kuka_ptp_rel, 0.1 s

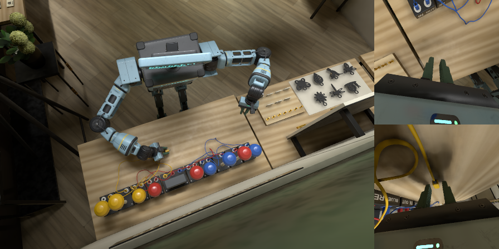R joints 91 49 -83 98 107 -56 118, 480 -141 820, -9 64 -77, -99 -14 0, 28. L joints 126 86 -87 125 96 -89 8, 401 396 1004, 17 -9 -98, -52 -86 -1, 16. Torso joints 409. Base. Camera 813 -148 2208, -33 13 -94, 26 97 5

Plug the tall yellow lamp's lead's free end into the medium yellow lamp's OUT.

R: PTP_REL {A1 -0.16, A2 -0.16, A3 -0.05, A4 -0.16, A5 -0.11, A6 0.14, A7 -0.06}
